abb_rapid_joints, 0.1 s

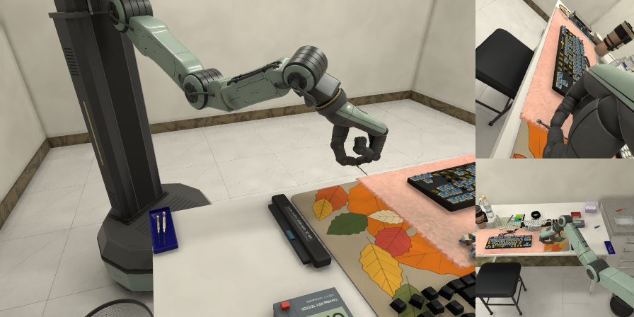R joints 16 57 56 25 -81 -49, 861 -122 65, 12 -9 -99, 82 56 5, 0, tips 22 47 129, 25 64 131, 8 54 76, -14 51 67. Torso joints 412. Camera 935 -766 432, -45 74 -49, 86 50 -4
MoveAbsJ [15.8,57.1,56.3,25.2,-81.4,-49.2], vmax, fine, tool0;
g_MoveTo 0.0;
Set_thumb [22.1,46.7,129.0];
Set_index [24.8,64.2,131.4];
Set_middle [8.3,54.2,75.8];
Set_ring [-13.5,51.4,67.5];
Set_torso [412.4];

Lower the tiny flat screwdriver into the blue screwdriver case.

MoveAbsJ [19.8,53.9,63.3,27.5,-87.6,-51.9], vmax, fine, tool0;
Set_thumb [23.0,52.7,126.3];
Set_index [25.8,57.4,127.6];
Set_middle [8.2,53.4,76.5];
Set_ring [-13.5,50.6,68.0];
